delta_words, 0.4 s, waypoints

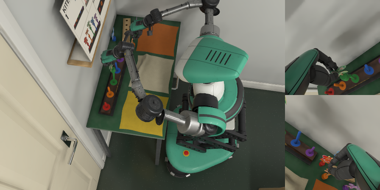R -72 1352 1060, -8 100 1, -98 -8 16, 0, tips 14 41 124, 18 52 126, 7 44 69, -10 41 61, -21 40 55. L -200 1280 835, 0 100 1, 97 0 -22, 3, tips 16 -37 125, 25 -54 126, 7 -55 125, -10 -43 57, -22 -41 53. Base. Camera 2293, -2 89 45, 100 2 0

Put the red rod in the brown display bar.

R left 1 open 1t501504499i500497499m500500500r500500500l500500500 L left 1 down 15 away 11 tipaway 0 close 3t502491498i498506498m499503499r500500500l501501501 B500500500
